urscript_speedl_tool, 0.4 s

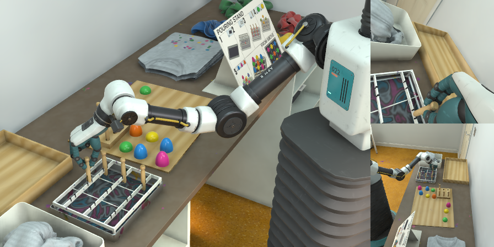R -271 909 1159, -1 100 0, -98 -1 -21, 4, tips 15 36 124, 24 56 125, 6 53 125, -10 43 56, -22 42 51. Base. Camera 1025, 0 56 83, 100 0 0

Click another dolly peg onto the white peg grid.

speedl(in_tool([0.000, 0.000, 0.009, 0.00, 0.00, 0.00]), a=5)
rq_move(255)
set_thumb([0.000, 0.000, 0.000])
set_index([0.000, 0.000, 0.000])
set_middle([0.000, 0.000, 0.000])
set_ring([0.000, 0.000, 0.000])
set_little([0.000, 0.000, 0.000])
set_base([0.000, 0.000, 0.000])
